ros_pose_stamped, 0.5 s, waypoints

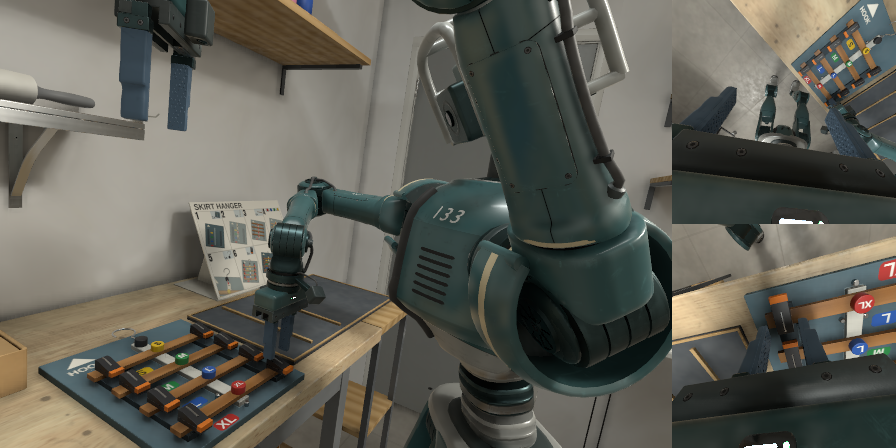R 323 -155 73, 0 0 -100, 57 82 0, 35. L 468 112 454, 0 0 -100, 0 -100 0, 110. Base. Camera 317 542 425, -11 -98 -15, -99 9 13
right_pose: {position: {x: 0.3231, y: -0.1547, z: 0.0726}, orientation: {x: 0.300, y: 0.954, z: -0.001, w: 0.001}}
right_gripper: {position: 0.0350}
left_pose: {position: {x: 0.4676, y: 0.1124, z: 0.4543}, orientation: {x: 1.000, y: 0.001, z: 0.000, w: 0.000}}
left_gripper: {position: 0.1100}
base: {forward: 0.0000, left: 0.0000, turn_left: 0.000}

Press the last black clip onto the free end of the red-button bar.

right_pose: {position: {x: 0.3232, y: -0.1548, z: 0.1666}, orientation: {x: 0.300, y: 0.954, z: -0.001, w: 0.001}}
left_pose: {position: {x: 0.4675, y: 0.1124, z: 0.4543}, orientation: {x: 1.000, y: 0.001, z: 0.000, w: 0.000}}
